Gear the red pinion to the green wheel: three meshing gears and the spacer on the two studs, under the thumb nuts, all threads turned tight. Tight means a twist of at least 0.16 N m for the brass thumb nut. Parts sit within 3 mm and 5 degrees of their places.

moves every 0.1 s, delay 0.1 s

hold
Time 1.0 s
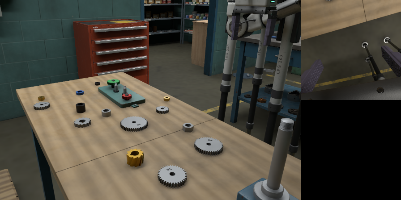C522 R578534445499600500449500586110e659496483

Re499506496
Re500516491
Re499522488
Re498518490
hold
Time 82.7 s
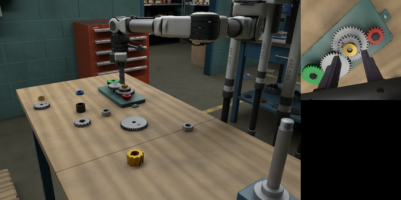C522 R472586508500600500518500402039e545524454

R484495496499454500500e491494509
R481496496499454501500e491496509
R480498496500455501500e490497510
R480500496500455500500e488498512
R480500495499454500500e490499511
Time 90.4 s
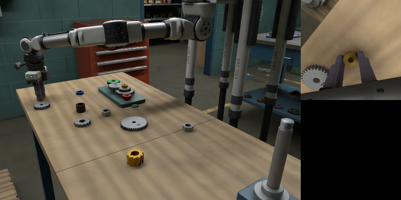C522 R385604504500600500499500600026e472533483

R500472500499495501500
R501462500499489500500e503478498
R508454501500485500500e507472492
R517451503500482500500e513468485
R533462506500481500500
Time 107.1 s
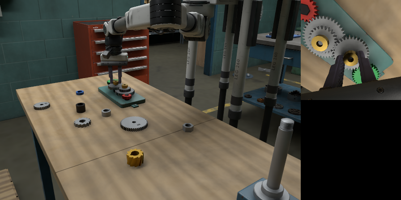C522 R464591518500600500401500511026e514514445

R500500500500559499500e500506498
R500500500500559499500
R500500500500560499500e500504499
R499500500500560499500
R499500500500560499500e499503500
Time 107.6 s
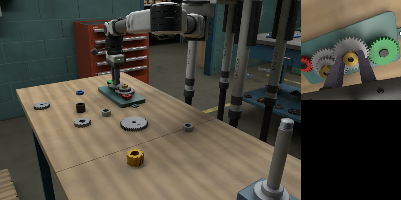C522 R465591518500600500466500594026e515517444

R499500501500559500500
R499500501500559500500
R499500501500560499500e498503500
R499500501500560499500
R500500501501560500500e501505499
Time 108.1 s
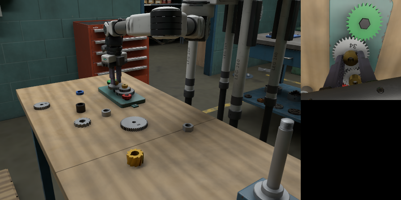C522 R464591518500600499570500572026e515520444

R500500502501560500500
R500500502501560499500e499505500
R500500502501560499500
R500500502501559499500e499502501
R501500502500559499500
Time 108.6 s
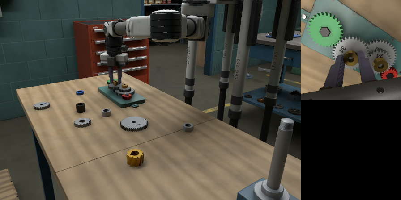C522 R464591518499600499595500468026e515523443

R501500502500560499500
R501500502500560498500e498503500
R501500501500560498500
R501500501500560499500e499501501
R501500501500560499500
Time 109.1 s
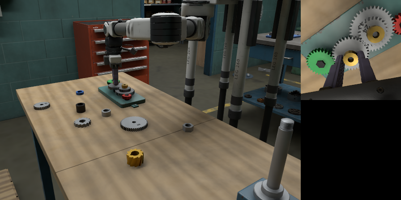C522 R464591518499600500512500401026e515525443

R501500501500555499510
R501500501500535499509e499500500
hold
hold
R500500500500496500500
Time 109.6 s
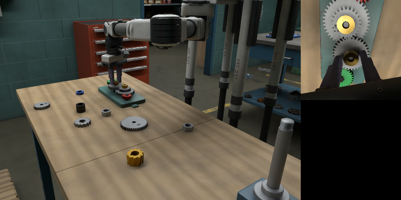C522 R464591518499600500440500420035e515525443

R500500500500475500500
R500500500500453500500e500498500
R500500500500443500500
R500500500500441500500e500497500
R500500500500440500500
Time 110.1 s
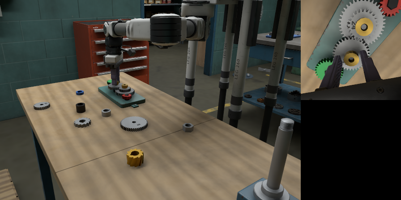C522 R464591518500600500495500400035e515525443

R500500500499441501500e499495501
R500500500499441501500
R500500500500441500500e500494501
R500500500500441500500
R500500500500441501500
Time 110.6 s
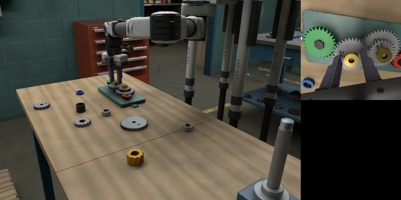C522 R464591518500600500581500442035e514523443

R500500500500440501500e500495501
R500500500500440500500
R500499500500441500500
R500500500500441500500e500495501
R500500500500441500500
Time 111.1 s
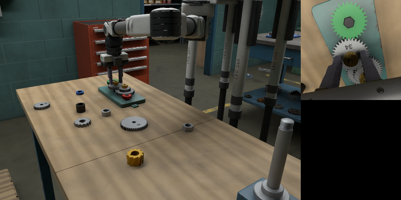C522 R464591518500600500588500548035e515521444

R500500500499441501500
R500500500499441501500e499495501
R500500500500441500500
R500500500500441500500e500493501
R500500500500440501500
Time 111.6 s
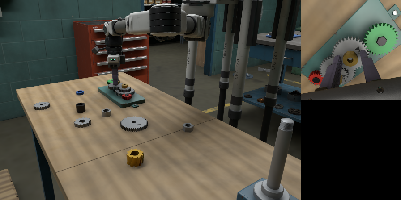C522 R464591518500600499485501599035e514518444

R500500500500440501500e501495500
R500500500500441501500e500494501
R500500500500441500500
R501500500500445500465e501495500
R500500500500464500500
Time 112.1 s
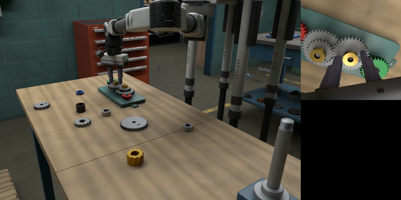C522 R464591518500600500404500529035e514515445

R500500500500485500500
hold
hold
hold
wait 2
R500500499500525500500e501499500
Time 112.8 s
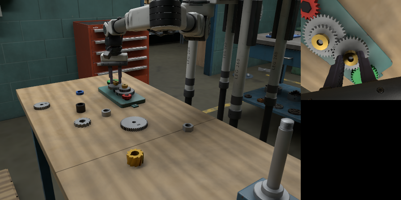C522 R464591518500600500400500496026e514514445

R500500499500550500500
R500500500500558500500
R500500500500559500500e500506499
R500500500500560499500
R499500500500560499500e500506498
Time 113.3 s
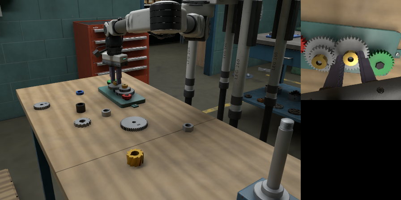C522 R465591518500600500428500570026e514517444

R499500500500559499500e500503499
R499500500500559499500
R499500500500560499500e500506498
R499500501500560500500e499503500
R499500501501560500500
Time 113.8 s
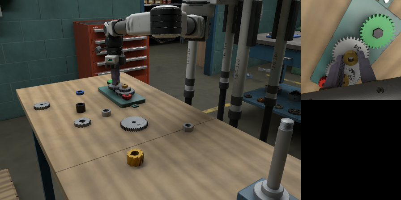C522 R465591518500600500532500595026e515520444

R499500501501560499500e500505499
R499500502500560499500
R500500502501560500500e500503500
R500500502501560499500
R500500502501559499500e499505500
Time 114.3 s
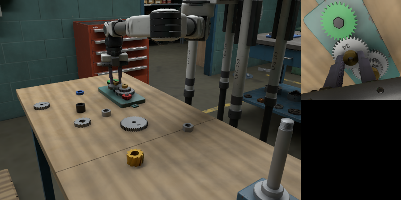C522 R464591518500600499599500512026e515522443

R500500502501559499500
R501500502501560499500e500503500
R501500502501560499500
R501500502500560499500e499503500
R501500502500560499500
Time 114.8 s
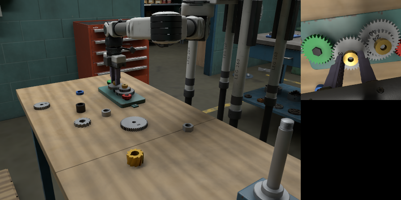C522 R464591518499600500554500416026e515524443

R501500501500560498500e498501501
R501500501500560498500
R501500501500556499510e500501499
R501500501500535500509
hold
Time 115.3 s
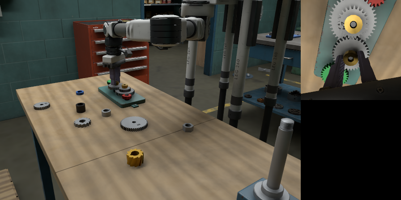C522 R464592518500600500449500414026e515525443

hold
R500500500500496500500
R500500500500475500500
R500500500500453500500e500499500
R500500500500443500500
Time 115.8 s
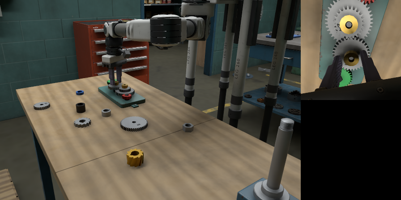C522 R464592518500600500446500416035e515525443

R500500500500441500500e500494501
R500500500500441500500
R500500500499441500500
R500500500499441501500e499498500
R500500500500441501500e500494501
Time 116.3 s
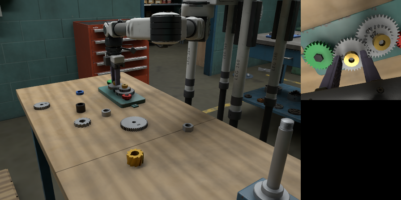C522 R464592518500600500558500418035e514524443

R500500500500440501500
R500500499500440500500
R500500500500441500500e500496500
R500500500500441500500
R500500500500441501500e500496501
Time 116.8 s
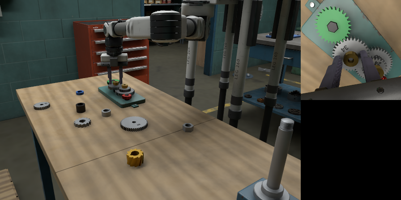C522 R464592518500600500599500516035e515522443

R500500500500441501500
R500500500500441500500e499493502
R500500500500441500500
R500500500500441500500
R500500500500441500500e500497500
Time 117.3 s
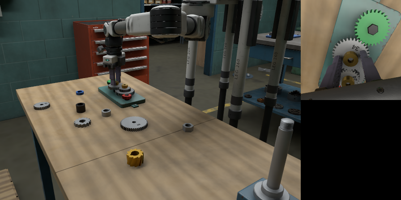C522 R464592518500600500529500596035e515519444

R500500500500440500500
R500500500500440501500e500493502
R500500500500441501500
R500499500500445500465e500494501
R500500500500464500500
